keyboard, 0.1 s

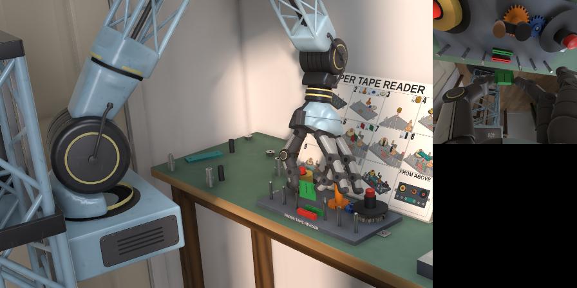R 154 520 1238, -21 93 -29, 73 -5 -68, 41, tips 0 -34 175, 30 108 169, 0 30 178, -30 109 169. Base. Camera 621, -3 32 95, 100 9 0

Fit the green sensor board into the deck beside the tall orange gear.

> d5 f8 w5 e2 x15
